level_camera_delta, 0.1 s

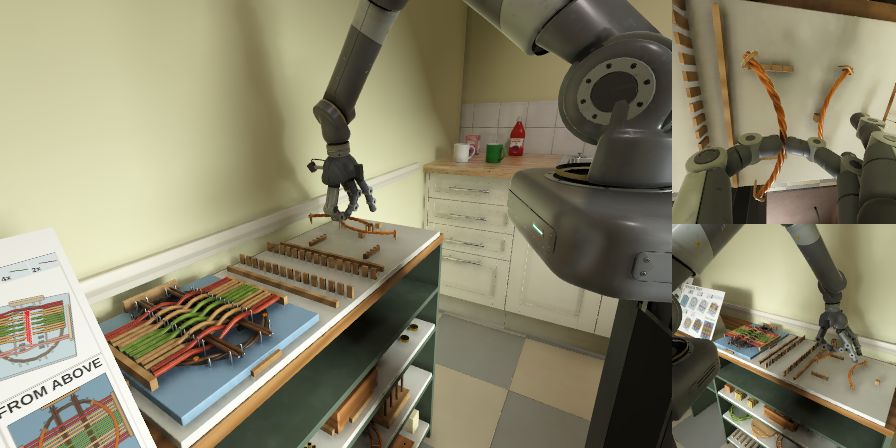R 17 287 947, 8 99 11, 57 -14 81, 3, tips 0 -15 158, 30 95 176, 0 11 160, -30 95 176. Base. Camera 390, -1 31 95, 100 4 0

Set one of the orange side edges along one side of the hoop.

R468501456499500500497t500508495i500501500m500487493r500501499 B500500500
